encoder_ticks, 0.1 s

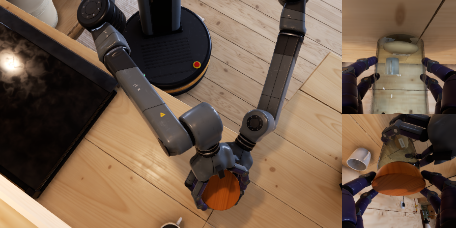R joints 93 5 -68 29 -113 68 98, 939 -5 212, 56 15 -82, -25 97 0, 103, tips 23 -62 176, 22 60 176, -22 61 176, -22 -62 176. L joints 89 24 -118 54 -11 18 20, 934 -4 68, 61 -61 -50, 71 70 0, 103, tips 22 63 176, 22 -59 176, -22 -58 176, -22 64 176. Torso joints 598. Camera 945 -141 1101, -27 5 -96, 20 98 -1
3102,2108,1271,2380,763,2822,3166,103,23,-62,176,22,60,176,-22,61,176,-22,-62,176,3065,2318,703,2665,1924,2250,2272,103,22,63,176,22,-59,176,-22,-58,176,-22,64,176,598

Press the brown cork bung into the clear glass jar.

3102,2107,1272,2379,763,2822,3165,125,23,-73,176,22,72,176,-22,73,176,-22,-73,176,3064,2319,705,2666,1924,2249,2271,88,22,25,172,22,-7,166,-22,-6,165,-22,10,168,598
